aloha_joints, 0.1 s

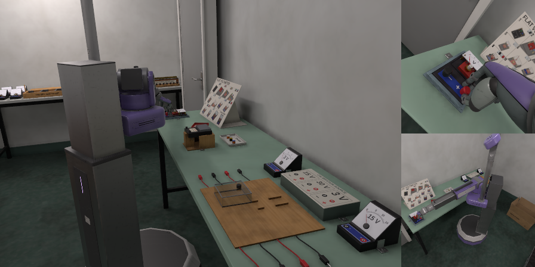R joints -49 78 243 -37 -67 79, 628 511 44, 0 0 -100, 95 -32 0, 15, tips 13 32 121, 24 62 123, 4 62 123, -8 28 65, -17 31 56. Torso joints 696. Base. Camera -777 -1274 606, 67 68 -31, 71 -71 -4
[-0.848, 1.362, 0.243, -0.647, -1.166, 1.373, 0.16, 0.013, 0.032, 0.121, 0.024, 0.062, 0.123, 0.004, 0.062, 0.123, -0.008, 0.028, 0.065, -0.017, 0.031, 0.056, 0.696, 0.000, 0.000, 0.000]

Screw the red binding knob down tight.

[-0.848, 1.363, 0.243, -0.646, -1.169, 1.375, 0.17, 0.014, 0.033, 0.121, 0.024, 0.064, 0.123, 0.004, 0.064, 0.123, -0.008, 0.028, 0.064, -0.016, 0.031, 0.057, 0.696, 0.000, 0.000, 0.000]
